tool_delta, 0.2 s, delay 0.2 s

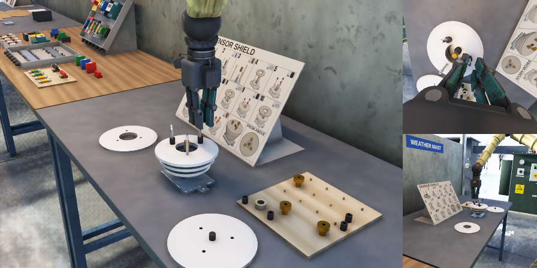R 0 396 914, 0 100 1, 86 0 51, 17. Camera 555, 0 43 90, 100 0 0

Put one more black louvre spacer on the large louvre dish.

R437530492501499492503
